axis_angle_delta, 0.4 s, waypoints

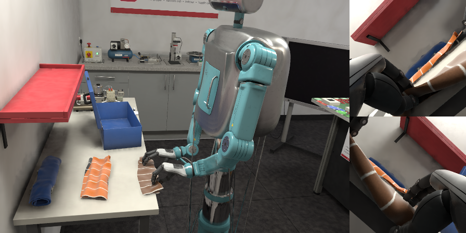R 344 -64 -7, 72 8 -69, 68 8 73, 50, tips 15 15 125, 21 79 125, 4 79 125. L 337 103 20, 67 -3 -74, -74 3 -67, 0, tips 15 -39 124, 21 -53 125, 5 -53 125. Base. Camera 512 1192 768, -20 -91 -37, -98 19 6

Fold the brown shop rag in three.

right position: 0.0 0.0 -0.2; gripper: 5.0; thumb: 0.0 0.0 0.0; index: 0.0 0.0 0.0; middle: 0.0 -0.1 0.0
left position: 0.1 0.0 0.0; thumb: 0.2 -1.6 -0.6; index: 0.0 1.1 -0.4; middle: 0.0 0.6 -0.2
base: 0.0 0.0 0.0
